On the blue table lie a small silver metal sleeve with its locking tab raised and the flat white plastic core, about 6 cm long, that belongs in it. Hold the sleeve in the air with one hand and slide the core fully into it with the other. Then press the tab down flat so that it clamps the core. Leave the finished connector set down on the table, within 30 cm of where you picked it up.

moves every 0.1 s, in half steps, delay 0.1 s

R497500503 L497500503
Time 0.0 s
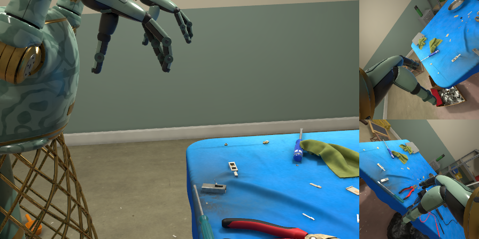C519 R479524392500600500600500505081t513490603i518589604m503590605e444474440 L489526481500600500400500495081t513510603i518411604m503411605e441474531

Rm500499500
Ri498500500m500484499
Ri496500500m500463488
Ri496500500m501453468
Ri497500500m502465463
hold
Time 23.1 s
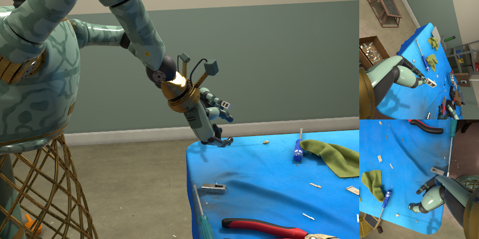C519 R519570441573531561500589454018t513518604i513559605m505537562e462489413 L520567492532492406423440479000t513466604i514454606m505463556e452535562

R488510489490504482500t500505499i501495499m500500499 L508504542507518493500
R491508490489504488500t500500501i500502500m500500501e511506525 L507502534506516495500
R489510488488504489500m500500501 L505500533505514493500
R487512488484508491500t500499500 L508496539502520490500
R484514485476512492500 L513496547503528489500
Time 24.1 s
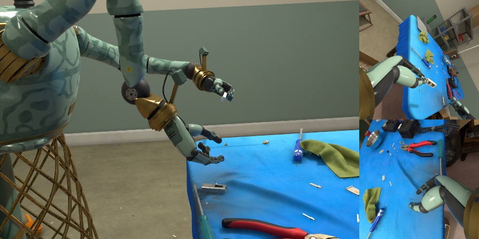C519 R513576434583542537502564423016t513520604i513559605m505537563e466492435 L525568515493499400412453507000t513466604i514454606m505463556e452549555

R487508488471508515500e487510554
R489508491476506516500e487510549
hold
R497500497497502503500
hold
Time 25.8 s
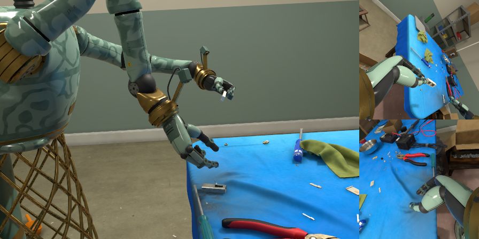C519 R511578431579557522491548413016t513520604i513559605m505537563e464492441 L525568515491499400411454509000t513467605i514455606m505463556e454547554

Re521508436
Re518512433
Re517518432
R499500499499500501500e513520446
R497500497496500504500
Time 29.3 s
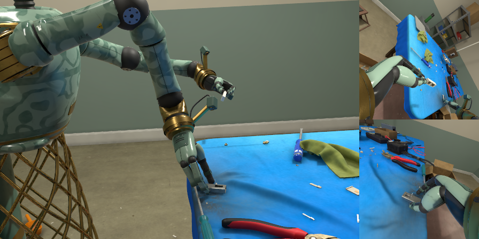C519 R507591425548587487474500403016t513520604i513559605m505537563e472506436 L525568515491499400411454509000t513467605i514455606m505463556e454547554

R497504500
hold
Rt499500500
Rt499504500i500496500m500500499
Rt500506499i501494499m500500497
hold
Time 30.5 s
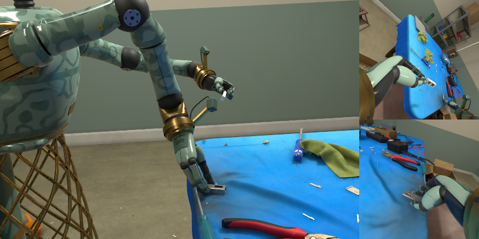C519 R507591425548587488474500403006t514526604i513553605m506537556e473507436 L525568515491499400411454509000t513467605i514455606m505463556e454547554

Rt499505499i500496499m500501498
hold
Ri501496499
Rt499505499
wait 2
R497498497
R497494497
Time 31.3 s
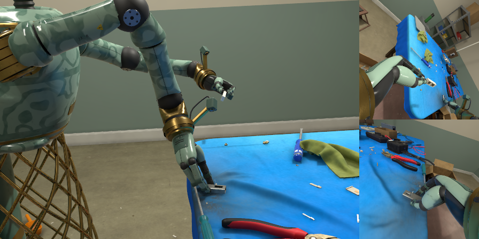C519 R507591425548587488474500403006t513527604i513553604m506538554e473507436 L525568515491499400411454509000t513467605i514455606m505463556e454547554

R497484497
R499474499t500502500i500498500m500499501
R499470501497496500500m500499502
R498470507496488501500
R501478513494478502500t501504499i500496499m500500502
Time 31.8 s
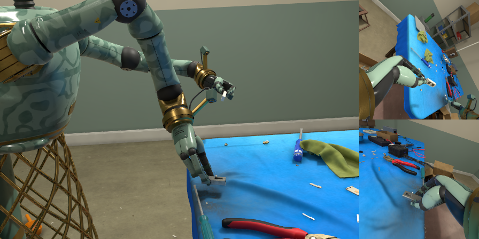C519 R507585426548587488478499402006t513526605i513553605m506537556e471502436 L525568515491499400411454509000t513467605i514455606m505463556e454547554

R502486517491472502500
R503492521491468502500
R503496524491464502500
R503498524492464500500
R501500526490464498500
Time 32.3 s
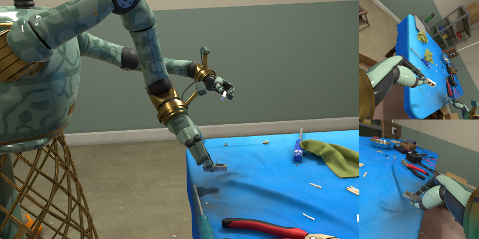C519 R509583432549587496509490401006t513527604i513553605m506537557e469499440 L525568515491499400411454509000t513467605i514455606m505463556e454547554

R501500528490464498500e501506510
R501498528492464497500e503508503
R503498527492464494500e503508503
R503498530491464492500e506512498
R501496531492466491500e507514496 L495498497
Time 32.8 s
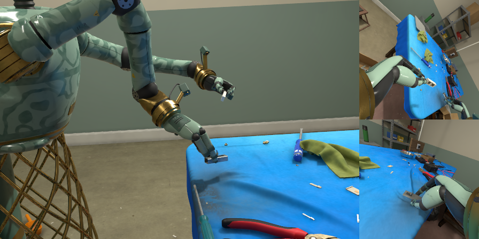C519 R510582441552585505541480411006t513527604i513553605m506537557e469501442 L525568515491499400411454509000t513467605i514455606m505463556e454547554

R501494528492466488500e509514495
R501494528491466487500e507514502
R501494528491468487500e505516503
R501492528491468484500e507518499
R503490527490468482500e509520495
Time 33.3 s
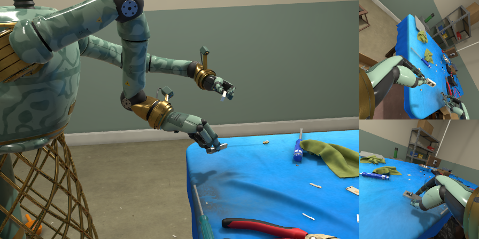C519 R511580450559579515563466430006t513527604i513553605m506537557e470504442 L525568515491499400411454509000t513467605i514455606m505463556e454547554

R503488524490470480500e509520495
R503486521490472480500e505520503
R502486520489472478500e505520503
R502484520489474475500e507522499
R502484517489476475500
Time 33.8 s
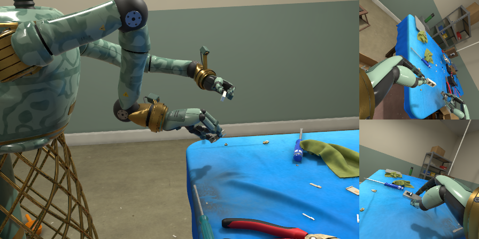C519 R513576457569568524570446454006t513527604i513553605m506537557e472509442 L525568515491499400411454509000t513467605i514455606m505463556e454547554

R502482511487476474500e502520506
R501482510488478471500e506524500
R501482507488480471500e504524504 L495498494
R498482504486482469500e504522504 L492498485
R497484503486484469500e502526506 L490498474
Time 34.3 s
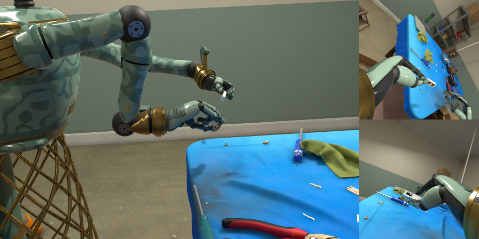C519 R514570460579552531560424476006t513527604i513553605m506537557e473515444 L525568514491499400411454509000t513467605i514455606m505463556e453548554

R496486498485488471500e499526511 L487498453
R496488498485490471500e488528540 L483498432
R498492507489492475500e480526555 L480498427
R502492517493494483500 L481498431
R502496517495496491500 L486500448
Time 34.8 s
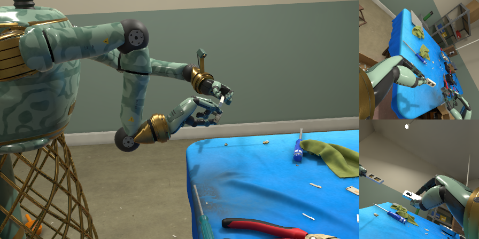C519 R514567463587537534542410491006t513527604i513553605m506537557e470521452 L521568498491499400411454509000t513467605i514455606m505463556e451550556

R501498513 L491498465
R498500507499500499500 L493498480
hold
hold
hold
hold
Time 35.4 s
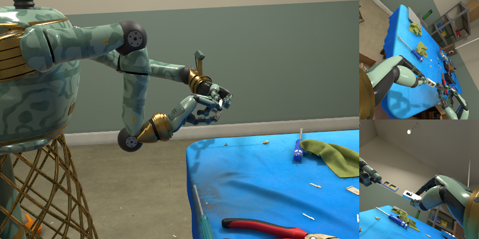C519 R515567465587536534540409493006t513527604i513553605m506537557e469521453 L520567494491499400411454509000t513467605i514455606m505463556e451550556

hold
L499500499
hold
L499500499
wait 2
L500500492499502501500
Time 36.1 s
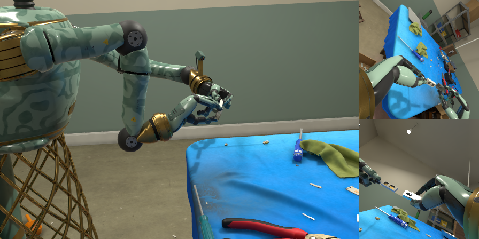C519 R515567465587536534540409492006t513527604i513553605m506537557e469521453 L521568494491499400411454509000t513467605i514455606m505463556e451550555

L504500486497506503500
L502498482496506501500
L501498477496506501500
L500500482
L496500487
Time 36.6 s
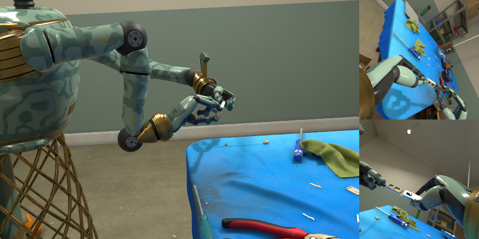C519 R515567465587536534540409492006t513527604i513553605m506537557e469521453 L522568490486495401413453515000t513467605i514455606m505463556e454551551

hold
hold
hold
L496498498499500501500
L495500497
L495500494499500501500
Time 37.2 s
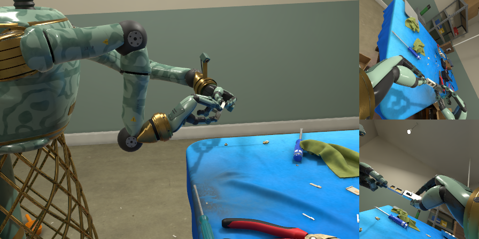C519 R515567465587536534540409493006t513527604i513553605m506537557e469521453 L522568489486495401413453515000t513467605i514455606m505463556e454551551

L495500494499500501500
L495498491
L495498491
L495498491
L496500493
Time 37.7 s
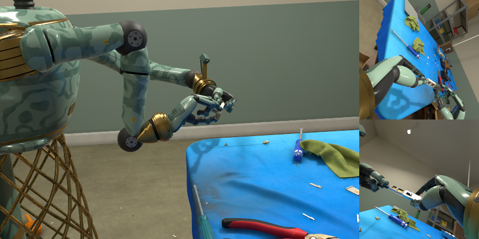C519 R515567465587536534540409492006t513527604i513553605m506537557e469521453 L521568488486494401414452515000t513467605i514455606m505463556e454552550

hold
hold
hold
L495498491
L494498484
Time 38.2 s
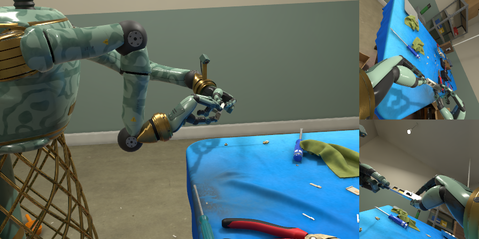C519 R515567465587536534540409492006t513527604i513553605m506537557e469521453 L521568487486494401414452515000t513467605i514455606m505463556e454552550

L493498480t501493498i501505498
L493498477
L492498475
L490498474
L491498478
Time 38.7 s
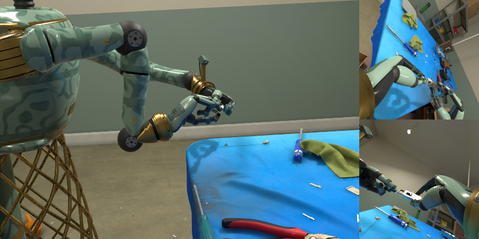C519 R515567465587536534540409492006t513527604i513553605m506537557e469521453 L520568481486494401413452515000t513467605i514454606m505463556e455552550

L493498480
L494498484
L495498488
Rt499503499 L496500493
L495500494
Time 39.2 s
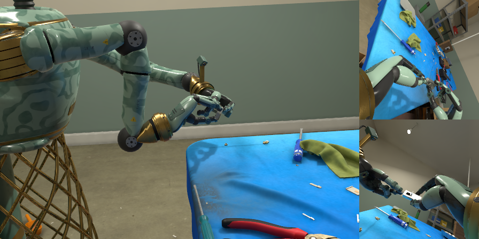C519 R515567465587536534540409492006t513527604i513553605m506537557e469521453 L519568477486494401413452515000t513466605i514454606m505463556e455552549

L496500498
hold
L499498501
L499498501
L499498501
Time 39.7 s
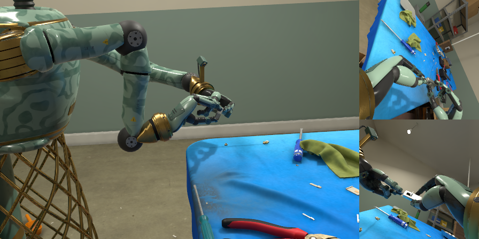C519 R515567465587536534540409492006t513527604i513553605m506537557e469521453 L519568478486494401414452515000t513466605i514454606m505463556e455552549

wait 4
Lt500497499i500503499
Lt500499500i500501500
Lt500502500i500499500
Lt500503500i500497500
Lt500504500i500496500
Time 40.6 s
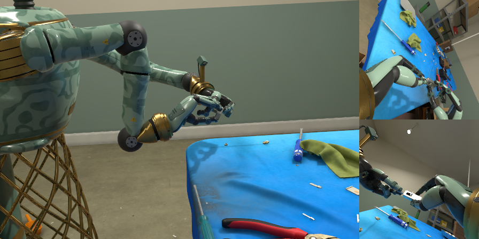C519 R515567465587536534540409492006t513527604i513553605m506537557e469521453 L519568478486494401413452515000t513468605i514453606m505463556e455552549

Lt500507500i499492500m500500501
Lt500515500i499486500m500500502
Rt501504499 Lt500516499i499485499m500499503
Lm500500502
Lm500500502
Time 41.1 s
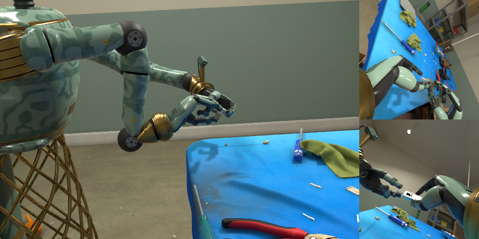C519 R515567465587536534540409492006t513527604i513553605m506537557e469521453 L519568478486494401413452515021t513483605i513438606m505462558e455552549

Lt500502500m500501503
Lm500501503
hold
hold
L496498498503500500500e502504493
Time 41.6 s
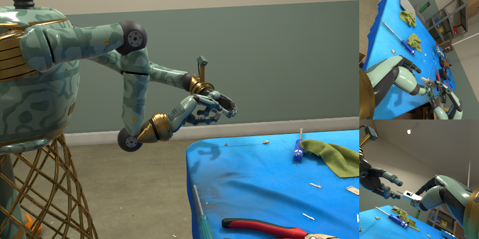C519 R515567465587536534540409492006t513527604i513553605m506537557e469521453 L519568478486494401413452515025t513487604i513434605m505463562e455552549

L496498498506500498500
L496498496515502492500
L498494494526502490500
L495492494533502489500
L493490493535500488500
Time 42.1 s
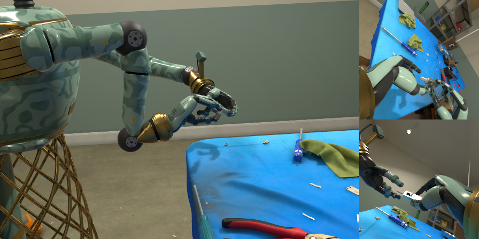C519 R515567465587536534540409492006t513527604i513553605m506537557e469521453 L519568477485512402411456508025t513487604i513434605m505463562e457545551

L492490491535496491500
L491490490536490495500
L489492488534488499500e526400487
R497498497 L487492488534486502500e520420477
L485492489535484503500e511448479
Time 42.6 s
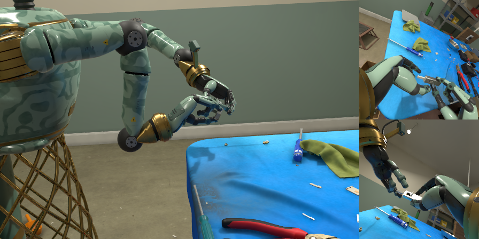C519 R515567465587536534540409492006t513527604i513553605m506537557e469521453 L517566475493544410409460487025t513487604i513434605m505463562e463522550

L488492489534482502500
L489494488534480502500
L492494485532480503500
L492496485531480505500
L494498487529478506500
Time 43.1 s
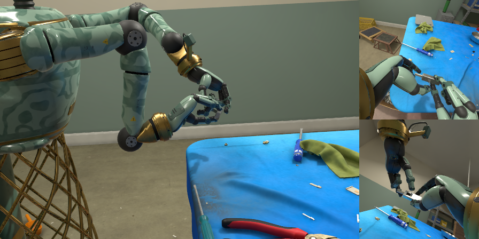C519 R515567465587536534540409492006t513527604i513553605m506537557e469521453 L516566473507569428415466459025t513487604i513434605m505463562e466513541

L495498488527480506500
Rt502503499 L496498490521484505500
L496498493513490502500
hold
L497500500501500501500
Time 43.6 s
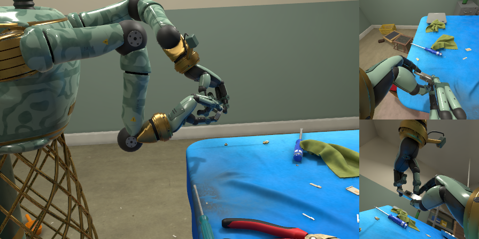C519 R515567464587536534540409492006t514527604i513553605m506537557e469521453 L516566471513580441422471444025t513487604i513434605m505463562e468509532

hold
hold
hold
L499498499504502499500t500498500i500502500
L499498499508502500500t500493499i500506499m500500499
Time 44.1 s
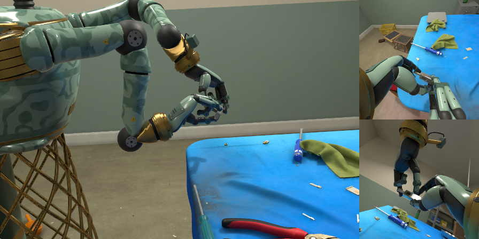C519 R515567465587536534540409492006t514527604i513553605m506537557e469521453 L516565472512581442422471444025t513487604i513435605m505463562e468509531

Rt499503499 L499498499t500492500i500507500m500500501
Lt500498500i500502500
Lt500494499i500505500m500500499
Lt501487497i501511498m500500497
Lt501485497i501514497
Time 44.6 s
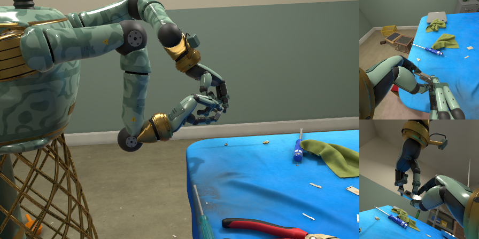C519 R515567465587536534540409492006t514527604i513553605m506537557e469521453 L516565471511582444422472444017t513482604i513441605m505464561e468508530

Lm500500497
Lt501487497i502512497m500500497
L497500500500502500500t500492499i501509498
L497500500500504500500t500498500i501505499m500500497
L499500501499504501500t499499500
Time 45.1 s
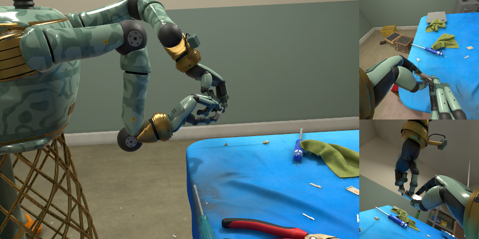C519 R515567464587536534540409492006t513527604i513553605m506537557e469521453 L516565472510582444421472445008t513474604i513445604m505464557e468508531

L500500500496506501500m500500498
L501500501496508501500t500496499i501506499m500499498
L499500501i500506499
hold
L497500500499504499500
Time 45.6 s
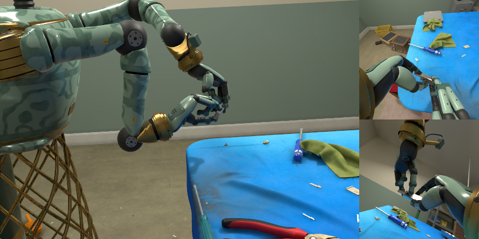C519 R515567465587536534540409492006t513527604i513553605m506537557e469521453 L517566472507581442419470449009t513475604i513445605m505463554e468509532

L499500501497508500500
L499500501496508501500
L500500503496508501500
L500500503497508500500
L499500501499506501500
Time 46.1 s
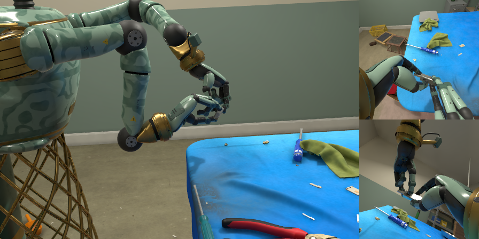C519 R515567465587536534540409492006t514527604i513553605m506537557e469521453 L517566472502579439416469456009t513476604i513445605m505463554e468510535

hold
hold
hold
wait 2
L496500501
hold
